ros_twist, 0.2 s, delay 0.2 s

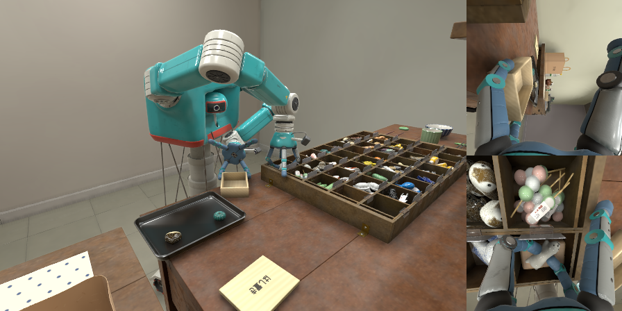R 442 -180 36, 4 -16 -99, -95 -31 1, 15, tips 0 -14 111, 91 0 113, 0 15 111, -93 0 112. L 304 -263 68, 44 -90 -4, 65 28 71, 126, tips 0 98 105, 66 0 124, 0 -66 124, -102 0 102. Camera 625 -924 373, -41 84 -35, 90 43 -3

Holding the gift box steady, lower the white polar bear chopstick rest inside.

right_twist: {linear: {x: -0.001, y: -0.003, z: 0.022}, angular: {x: 0.00, y: 0.00, z: 0.00}}
right_gripper: {position: 0.000}
right_thumb: {thumb_x: 0.000, thumb_y: 0.000, thumb_z: 0.000}
right_index: {index_x: -0.005, index_y: 0.000, index_z: 0.004}
right_middle: {middle_x: 0.000, middle_y: 0.005, middle_z: 0.003}
right_ring: {ring_x: 0.008, ring_y: 0.000, ring_z: 0.006}
left_twist: {linear: {x: 0.000, y: 0.000, z: 0.000}, angular: {x: 0.00, y: 0.00, z: 0.00}}
left_gripper: {position: 0.126}
left_thumb: {thumb_x: 0.000, thumb_y: 0.000, thumb_z: 0.000}
left_index: {index_x: 0.000, index_y: 0.000, index_z: 0.000}
left_middle: {middle_x: 0.000, middle_y: 0.000, middle_z: 0.000}
left_ring: {ring_x: 0.000, ring_y: 0.000, ring_z: 0.000}
